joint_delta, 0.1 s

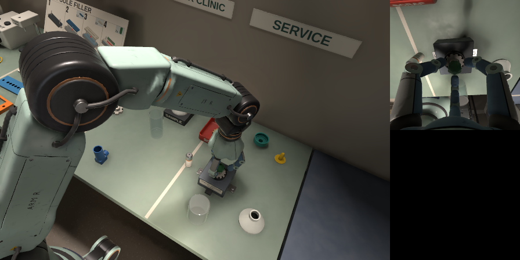R joints 21 16 97 5 57 93, 446 -168 904, 0 0 -100, -44 -90 0, 41, tips 0 -29 146, 25 14 146, -25 14 146. Torso joints 148. Base. Camera 40 -324 1526, 56 36 -75, 61 -79 8

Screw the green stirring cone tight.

R500500500501500244501t500499500i500500500m499500500 B500500500
